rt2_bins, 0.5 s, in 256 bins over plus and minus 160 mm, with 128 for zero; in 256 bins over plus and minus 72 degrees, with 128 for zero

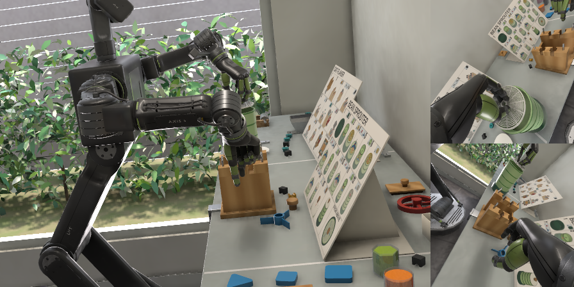R 418 -454 145, 0 1 -100, 20 98 1, 29, tips 15 16 124, 15 78 125, 6 43 74, -10 40 66, -21 39 60. L 415 12 242, -1 0 -100, -87 50 1, 9, tips 16 -32 124, 24 -54 125, 7 -58 124, -10 -43 56, -22 -41 51. Base. Camera 488 -1761 583, -9 96 -26, 99 6 -13

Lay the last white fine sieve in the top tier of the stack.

0 188 146 71 128 128 139 177 128 128 128 128 128 128 128 128 128 128 128 128 128 128 128 128 128 128 128 128 128 255 128 128 128 128 128 128 128 128 128 128 128 128 128 128 128 128 128 128
